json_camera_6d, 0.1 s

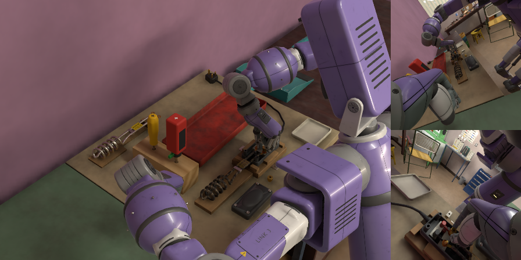R 208 52 1538, -2 77 64, 87 33 -37, 5, tips 13 32 124, 17 58 125, 7 45 63, -10 43 55. L -60 192 1241, -2 77 64, -49 55 -68, 0, tips 21 -44 80, 17 -46 124, 6 -44 75, -10 -40 66. Base. Camera 1926, 2 -77 -64
{"right": {"position": [0.208, 0.052, 1.538], "rotation": [0.496, -0.546, 0.675, 0.868, 0.333, -0.368], "gripper": 0.005, "thumb": [0.013, 0.032, 0.124], "index": [0.017, 0.058, 0.125], "middle": [0.007, 0.045, 0.063], "ring": [-0.010, 0.043, 0.055]}, "left": {"position": [-0.060, 0.192, 1.241], "rotation": [0.872, 0.329, -0.362, -0.489, 0.549, -0.678], "gripper": 0.000, "thumb": [0.021, -0.044, 0.080], "index": [0.017, -0.046, 0.124], "middle": [0.006, -0.044, 0.075], "ring": [-0.010, -0.040, 0.066]}, "base": [0.000, 0.000, 0.000]}

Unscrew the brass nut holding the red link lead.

{"right": {"position": [0.208, 0.052, 1.539], "rotation": [0.825, -0.347, 0.447, 0.565, 0.538, -0.625], "gripper": 0.007, "thumb": [0.014, 0.030, 0.124], "index": [0.016, 0.062, 0.125], "middle": [0.007, 0.044, 0.063], "ring": [-0.010, 0.043, 0.055]}, "left": {"position": [-0.060, 0.191, 1.241], "rotation": [0.872, 0.329, -0.362, -0.489, 0.550, -0.677], "gripper": 0.000, "thumb": [0.021, -0.044, 0.080], "index": [0.017, -0.047, 0.125], "middle": [0.006, -0.044, 0.075], "ring": [-0.010, -0.040, 0.067]}, "base": [0.000, 0.000, 0.000]}
